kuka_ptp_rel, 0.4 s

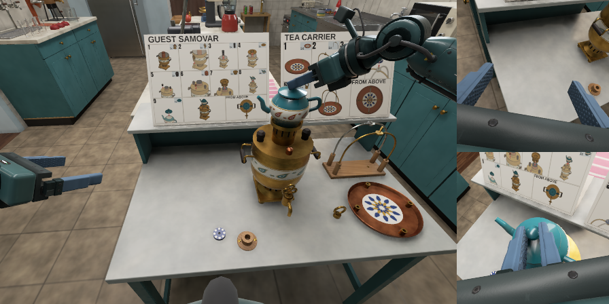R joints 86 53 -70 93 -88 53 -4, 609 -182 1145, 59 55 -59, 68 -73 0, 17. L joints -2 45 23 136 -113 78 -2, 422 294 1049, 72 -38 -58, -47 -88 0, 102. Torso joints 410. Base. Camera 114 -3 1347, 76 -2 -64, -3 -100 0

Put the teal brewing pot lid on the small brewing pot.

R: PTP_REL {A1 -0.66, A2 0.18, A3 -0.14, A4 0.22, A5 -0.27, A6 -0.65, A7 -0.12}
R: GRIP(8.6)
